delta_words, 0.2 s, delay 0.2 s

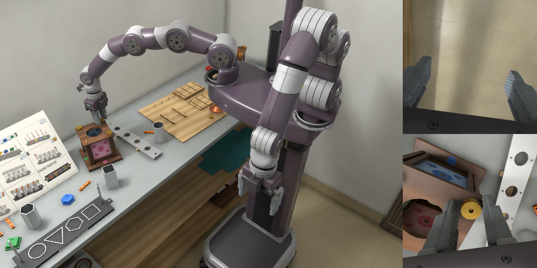R -456 944 1215, 0 100 1, 40 -1 92, 33. L 152 776 623, 0 100 0, 75 0 -66, 94. Base. Camera 1108, -1 65 76, 100 1 0

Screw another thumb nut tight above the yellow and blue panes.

R right 1 away 1 cw 37 tipleft 1 close 33 L right 0 B500500500
